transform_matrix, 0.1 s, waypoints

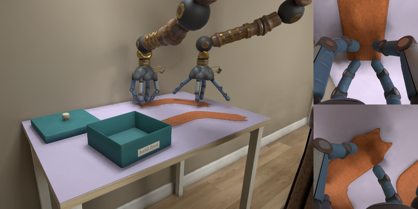R 604 -54 35, 0 0 -100, -57 82 0, 52, tips 0 -36 179, 145 0 158, 0 36 179, -145 0 158. L 737 213 33, 0 0 -100, -70 -71 0, 41, tips 0 31 179, 30 0 179, 0 -30 179, -30 0 179. Base. Camera -275 766 374, 81 -50 -30, -52 -85 1
right matrix: -0.825 -0.566 0.003 0.604 -0.566 0.825 0.002 -0.054 -0.003 0.000 -1.000 0.035; gripper: 0.052; thumb: 0.000 -0.036 0.179; index: 0.145 0.000 0.158; middle: 0.000 0.036 0.179; ring: -0.145 0.000 0.158
left matrix: 0.713 -0.701 -0.002 0.737 -0.701 -0.713 0.002 0.213 -0.003 -0.001 -1.000 0.033; gripper: 0.041; thumb: 0.000 0.031 0.179; index: 0.030 0.000 0.179; middle: 0.000 -0.030 0.179; ring: -0.030 0.000 0.179
base: 0.000 0.000 0.000

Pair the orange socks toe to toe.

right matrix: -0.830 -0.558 -0.001 0.604 -0.558 0.830 0.008 -0.054 -0.004 0.007 -1.000 0.032; thumb: 0.000 -0.037 0.179; index: 0.146 0.000 0.157; middle: 0.000 0.035 0.178; ring: -0.146 0.000 0.157
left matrix: 0.715 -0.699 0.001 0.739 -0.699 -0.715 0.002 0.212 -0.001 -0.002 -1.000 0.030; gripper: 0.042; index: 0.031 0.000 0.179; middle: 0.000 -0.031 0.178; ring: -0.030 0.000 0.178
base: 0.001 0.000 0.000
